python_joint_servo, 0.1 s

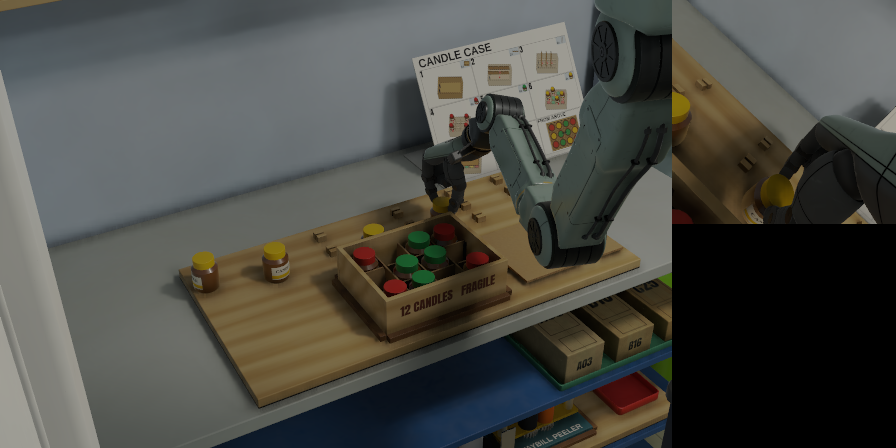R joints 34 21 81 17 -69 -29, 640 -289 911, 1 0 -100, 99 -12 1, 19, tips 20 29 148, 20 83 150, 8 52 85, -13 48 75. Torso joints 754. Base. Camera -394 895 1860, 64 -55 -54, -68 -74 -5
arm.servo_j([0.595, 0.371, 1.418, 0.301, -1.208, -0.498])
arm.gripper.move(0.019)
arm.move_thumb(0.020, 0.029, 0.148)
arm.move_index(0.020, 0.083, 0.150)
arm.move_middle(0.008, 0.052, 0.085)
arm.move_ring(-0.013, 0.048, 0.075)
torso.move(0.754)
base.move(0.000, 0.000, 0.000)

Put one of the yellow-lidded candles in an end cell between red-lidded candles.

arm.servo_j([0.594, 0.375, 1.484, 0.294, -1.273, -0.476])
arm.gripper.move(0.004)
arm.move_thumb(0.021, 0.044, 0.145)
arm.move_index(0.022, 0.068, 0.147)
arm.move_middle(0.008, 0.052, 0.081)
arm.move_ring(-0.013, 0.049, 0.072)
